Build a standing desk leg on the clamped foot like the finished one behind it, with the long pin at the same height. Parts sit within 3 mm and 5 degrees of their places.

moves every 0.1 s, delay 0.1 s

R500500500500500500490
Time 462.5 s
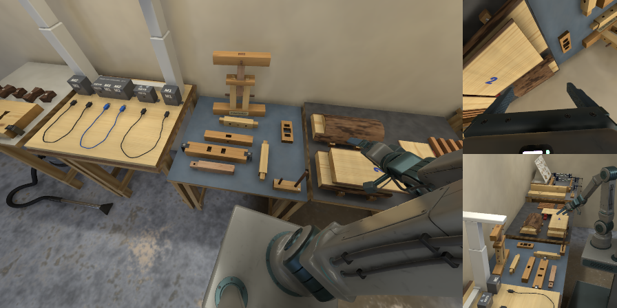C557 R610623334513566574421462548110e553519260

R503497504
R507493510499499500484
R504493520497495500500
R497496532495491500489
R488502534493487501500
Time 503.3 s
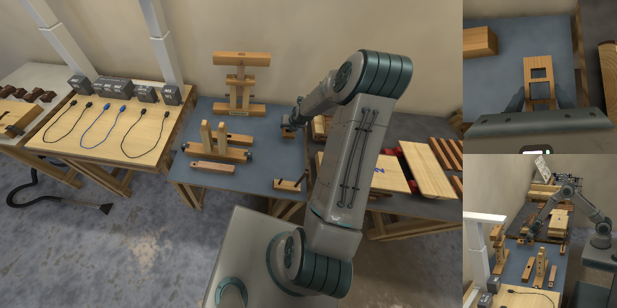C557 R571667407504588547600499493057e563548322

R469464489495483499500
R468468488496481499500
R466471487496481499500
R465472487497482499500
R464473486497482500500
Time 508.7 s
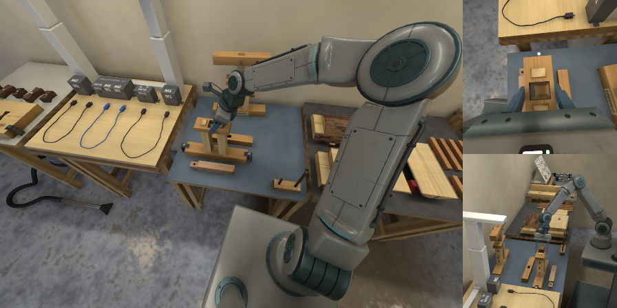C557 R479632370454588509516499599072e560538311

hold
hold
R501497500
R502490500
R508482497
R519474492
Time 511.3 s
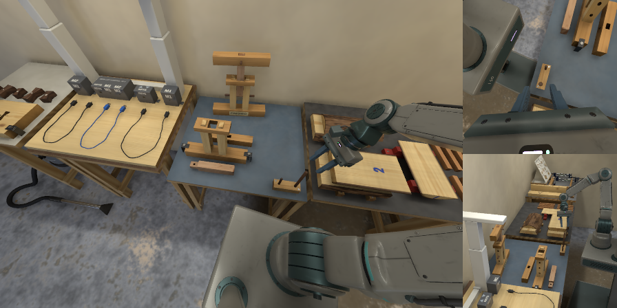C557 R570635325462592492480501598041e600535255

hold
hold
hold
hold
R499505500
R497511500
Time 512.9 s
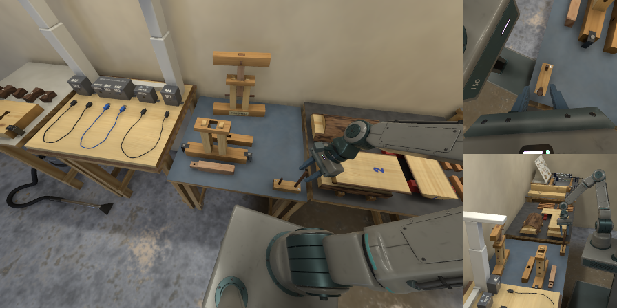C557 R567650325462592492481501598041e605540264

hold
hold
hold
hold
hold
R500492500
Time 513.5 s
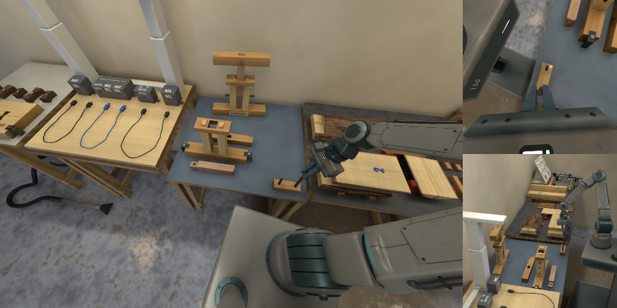C557 R567650325462592492481501598011e605540264

R500483500
R500473500498503500500
R499468500497507501500
R497473501495512502500
R497482501494516503500
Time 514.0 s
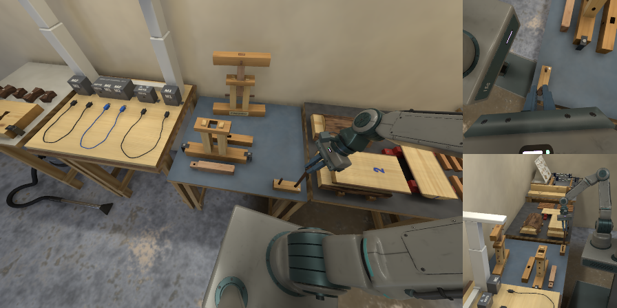C557 R566636325460591492494506600011e598534257

R496488503493518503500
R495491503492518503500
R494493504492517503500
R493496505492517503500
R493499505492518504500
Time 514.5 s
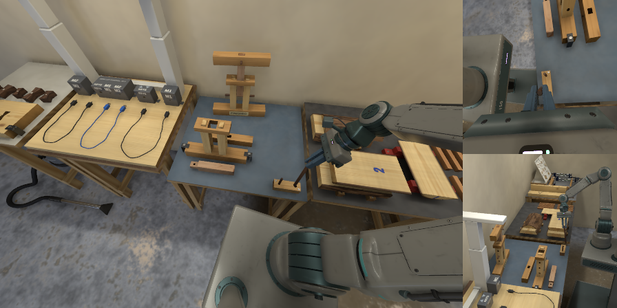C557 R563633327453588494523518596011e593531258

R492501505492518504500
R493503506492517503500
R493504506491516503500
R493504506491516504500
R494504506491517504500
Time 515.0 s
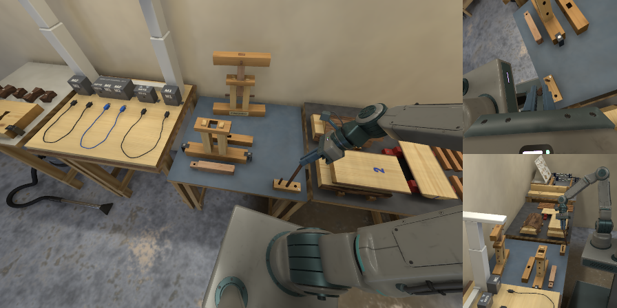C557 R559634330446584497552536577011e592531262

R494505506490517503500
R494506506490516503500
R495506506490516504500
R495506506490516504500
R495506506490515504500
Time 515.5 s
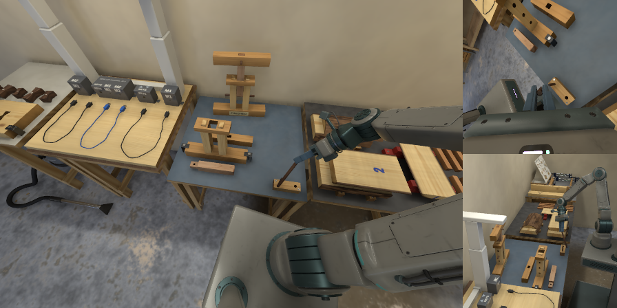C557 R556637333440580500568551553011e594532267

R495506506490515504500
R496506506489515504500
R496507506489515505500
R496507506489515505500
R496507506488515504500
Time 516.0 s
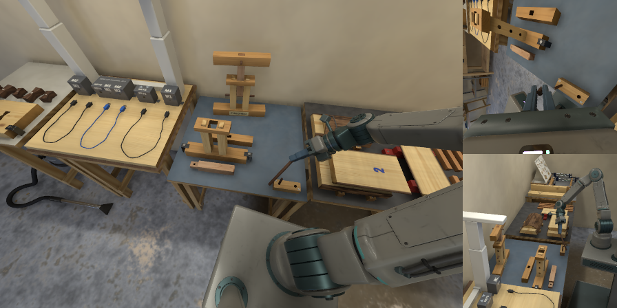C557 R554641336434575502574564521011e597535273

R495507506488515504500
R495507507488515505500
R496507506488514505500
R496507506488514505500
R496507507487514505500
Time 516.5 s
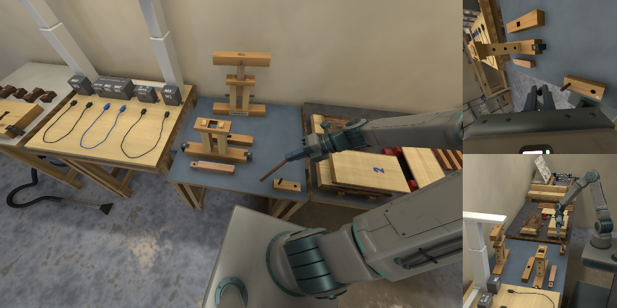C557 R552645340429570505569571485011e599538278

R496507507487513505500
R496507507487513505500
R495506507487513505500
R495506507487513505500
R495507508487513506500
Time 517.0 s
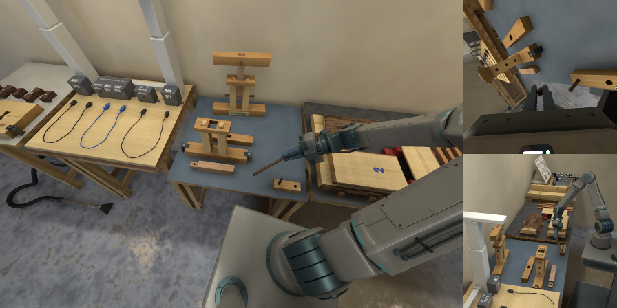C557 R549648344424565507555569452011e602542285

R496507509487513506500
R496506509486512506500
R495506509486512505500
R495506509486512506500
R495506509486511506500
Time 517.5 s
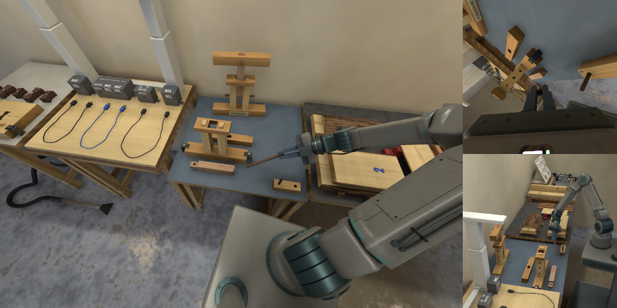C557 R547652348419558510533558425011e604548291

R496505509486511506500
R495504510485511506500
R494504510485511506500
R494504510485510506500
R494504511485510506500
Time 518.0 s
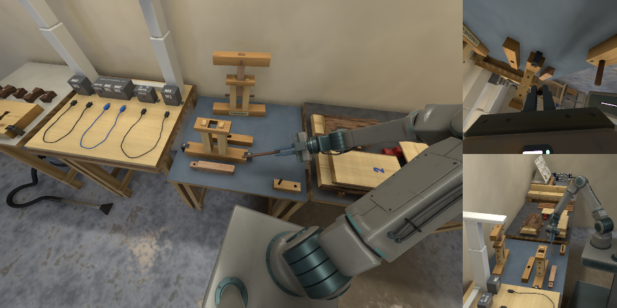C557 R544654354415552511510537408011e605552298

R493503511485510507500
R491503510485510507500e503511510
R490503509485510507500
R488502509485509506500
R483502508487507505500
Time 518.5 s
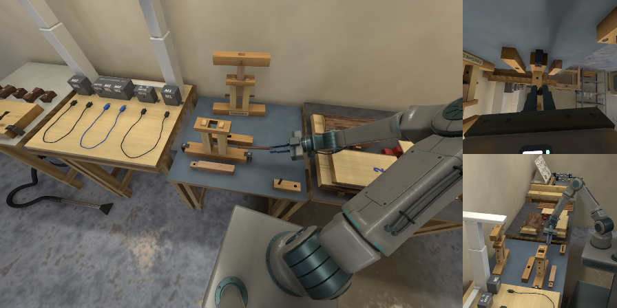C557 R539656359412545514489510401011e605557304

R478501507490506504500
R479500505
R485500503499501501500
R492500501
R497500501
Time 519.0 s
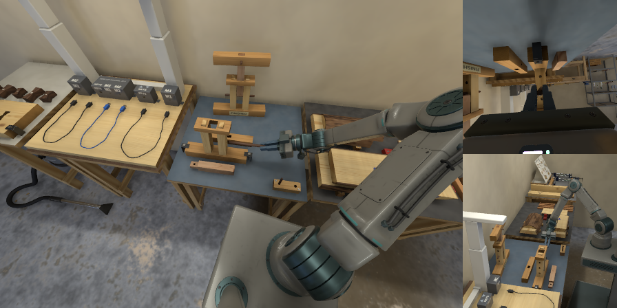C557 R530656361411543515484500401011e603559308

hold
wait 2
R499499500
R497499501
R495500501
R494500501
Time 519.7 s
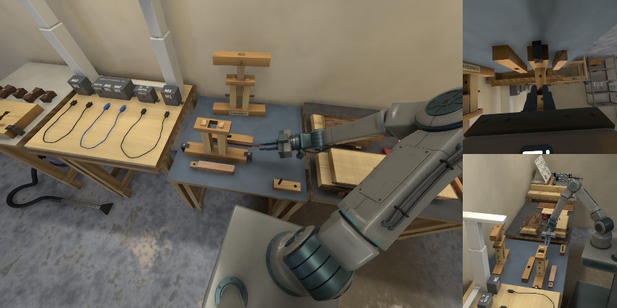C557 R529656362411543515484501401011e602559309

R494500501
R494500501
R495500501
R494499501
R494499501
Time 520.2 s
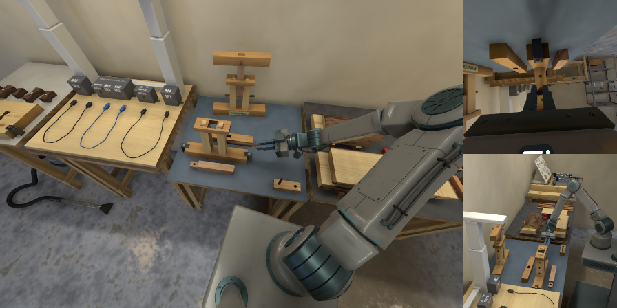C557 R526656362411543515484500401011e602559310

R496500500
R498500500500500501500
hold
hold
R499500500500500500509
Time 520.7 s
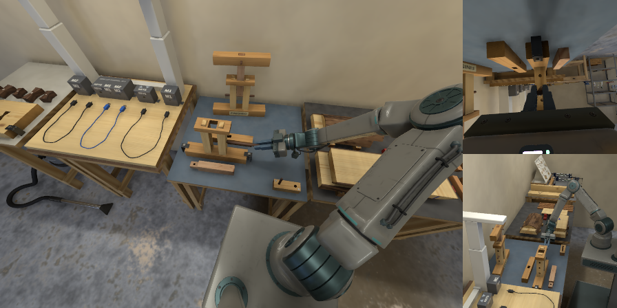C557 R524656362411543515484500401011e601559310

R495500501
R489500502500500501509
R484500503500500501509
R482500503
R481500503
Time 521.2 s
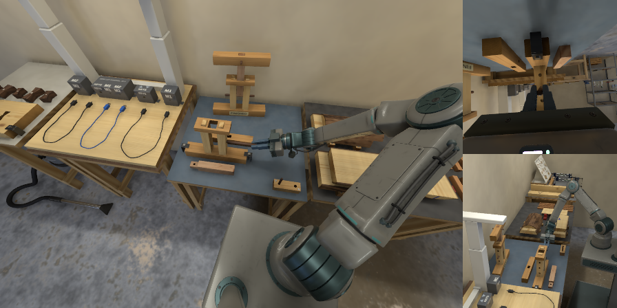C557 R518656364410542514484500401012e600561313

R481499503500500499509
R481500503
R482500503
R482500503
R482500503
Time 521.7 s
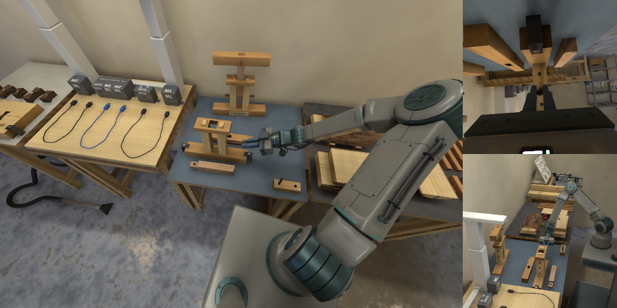C557 R509656365411543514484500401012e597562317

R481500503500500501509
R481499503
R482499503
R483500503
R485500502
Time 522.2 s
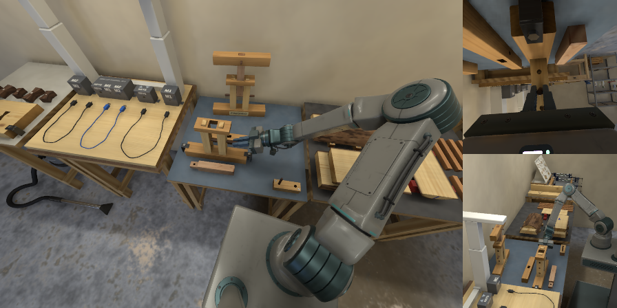C557 R499656367410542514484500401012e594565322

R489500502
Re501503501
hold
R500499500
hold
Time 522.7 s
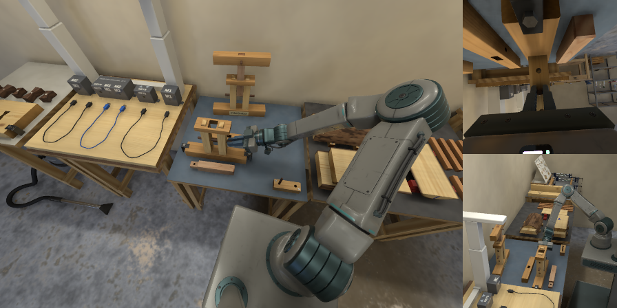C557 R495656367410542514484500401012e594566323

hold
hold
R500500500500500500514
hold
hold
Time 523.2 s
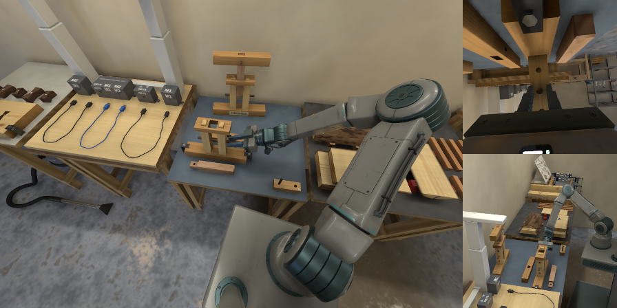C557 R495656367410542514484500401026e594566323

hold
R502500499
R508499498
R516497495500500499500
R518494485502499498500
R515493476505498496507
